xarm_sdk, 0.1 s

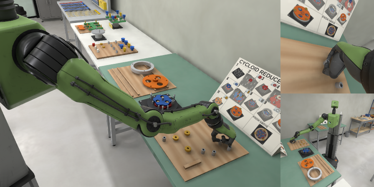R 587 -522 856, -1 0 -100, 57 -82 -1, 3, tips 19 33 106, 19 59 108, 7 43 71, -10 40 63. Base. Camera -163 -653 1570, 64 52 -56, 64 -77 2
arm.set_servo_cartesian([586.7, -522.0, 856.1, -179.6, 0.3, 35.0])
arm.set_gripper_position(27)
arm.move_thumb(18.6, 32.9, 105.6)
arm.move_index(18.7, 58.6, 107.9)
arm.move_middle(6.6, 43.3, 70.8)
arm.move_ring(-9.8, 40.1, 62.6)
base.move(0.0, 0.0, 0.0)

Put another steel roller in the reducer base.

arm.set_servo_cartesian([587.6, -521.8, 870.9, -179.5, 0.8, 34.5])
arm.set_gripper_position(0)
arm.move_thumb(17.4, 35.4, 104.7)
arm.move_index(18.7, 53.6, 105.9)
arm.move_middle(6.6, 43.3, 68.6)
arm.move_ring(-9.9, 40.1, 60.2)
